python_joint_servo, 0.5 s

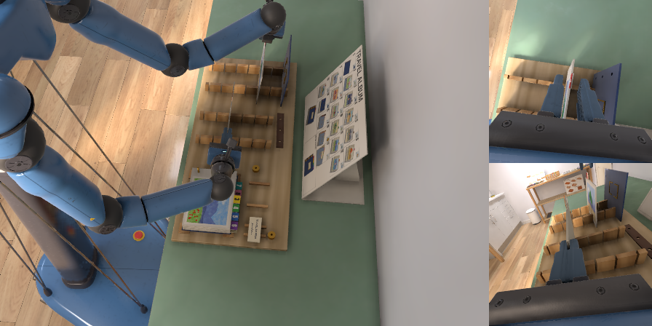R joints -25 9 76 81 -63 96, 460 174 132, 3 98 -18, 99 -5 -11, 2. L joints 22 34 77 -33 -100 -126, 573 538 201, -6 55 -83, 99 -6 -11, 24. Torso joints 723. Base. Camera 545 -805 1399, -2 57 -82, 100 4 0
right.servo_j([-0.429, 0.165, 1.324, 1.409, -1.102, 1.683])
right.gripper.move(0.002)
left.servo_j([0.377, 0.600, 1.337, -0.571, -1.739, -2.195])
left.gripper.move(0.024)
torso.move(0.723)
base.move(0.000, 0.000, 0.000)

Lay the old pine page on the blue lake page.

right.servo_j([-0.362, 0.132, 1.552, 1.333, -1.204, 1.874])
right.gripper.move(0.000)
left.servo_j([0.376, 0.600, 1.339, -0.571, -1.740, -2.196])
